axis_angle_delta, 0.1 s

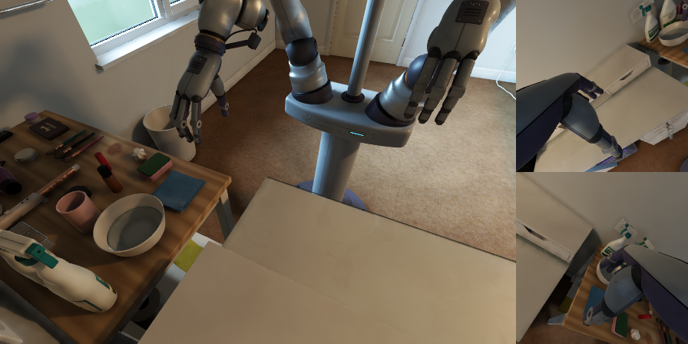R 583 -178 1014, 0 0 -100, 100 1 0, 98, tips 17 -6 137, 28 108 139, 5 110 138, -17 109 134. L 414 210 1104, 0 0 -100, -100 -5 0, 106, tips 17 12 136, 28 -115 137, 6 -116 138, -18 -116 134. Camera 924 191 1358, -56 -40 -73, -54 84 -5

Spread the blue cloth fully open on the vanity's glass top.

right position: 0.1 -2.5 -4.2; rotation: 0.00 0.00 -1.00 5.0; gripper: 7.8; thumb: 0.0 1.2 0.0; index: -0.1 -1.0 0.0; middle: 0.0 -1.2 0.0; ring: 0.1 -1.1 0.0
left position: 0.0 0.0 0.0
